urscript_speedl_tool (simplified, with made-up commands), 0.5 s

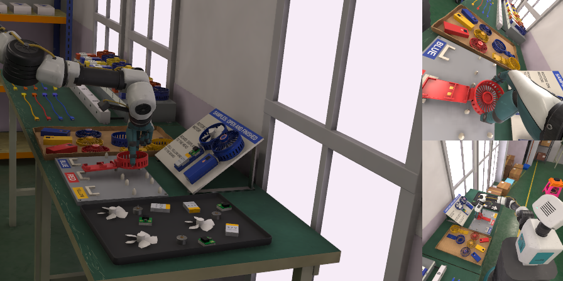R -178 573 1732, 0 100 0, -10 0 100, 81, tips 14 1 125, 24 98 125, 6 98 125, -10 43 56, -22 42 50. Base. Camera 645, 3 28 96, 100 -9 0

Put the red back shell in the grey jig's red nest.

speedl(in_tool([0.000, -0.003, 0.012, 0.00, 0.00, 0.01]), a=5)
rq_move(79)
set_thumb([0.000, 0.000, 0.000])
set_index([0.000, 0.000, 0.000])
set_middle([0.000, 0.000, 0.000])
set_ring([0.000, 0.000, 0.000])
set_little([0.000, 0.000, 0.000])
set_base([0.000, 0.000, 0.000])
